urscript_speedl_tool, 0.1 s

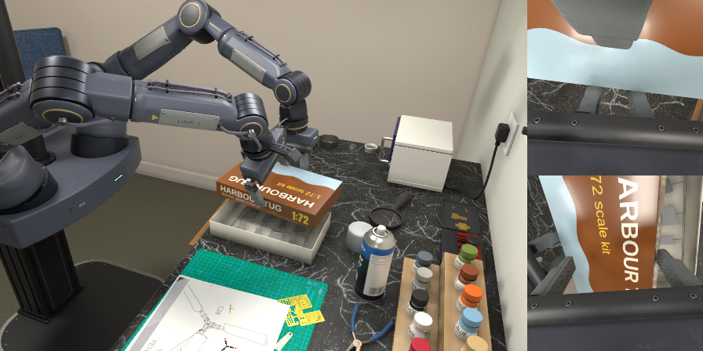R 29 507 818, 24 89 40, -46 46 -76, 110. L 93 544 927, 9 100 -2, -86 9 51, 32. Camera 637, 1 52 86, 100 -2 0

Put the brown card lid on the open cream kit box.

speedl(in_tool([0.023, 0.132, -0.032, 0.01, -0.16, -0.31]), a=5) # right
rq_move(0) # right
speedl(in_tool([0.135, 0.017, 0.026, 0.00, -0.07, -0.33]), a=5) # left
rq_move(180) # left
